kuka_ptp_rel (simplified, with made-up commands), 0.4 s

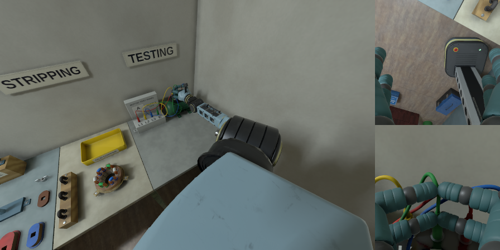R joints -5 45 11 72 44 10 91, 558 -635 193, 94 -35 0, -35 -94 3, 0, tips 19 -7 108, 19 8 108, -19 7 107, -19 -7 107. L joints 95 64 -87 101 -86 98 -53, 473 310 291, 0 0 -100, 0 -100 0, 112, tips 19 66 131, 19 -66 131, -19 -66 131, -19 66 131. Torso joints 785. Base. Head -57 49. Camera 93 -63 662, 36 -55 -76, -84 -55 0

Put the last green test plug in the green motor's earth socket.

R: PTP_REL {A1 -0.66, A2 -0.35, A3 1.15, A4 1.25, A5 0.05, A6 -0.79, A7 -0.51}
L: PTP_REL {A1 0.00, A2 0.53, A3 0.05, A4 0.59, A5 0.03, A6 -0.08, A7 0.06}
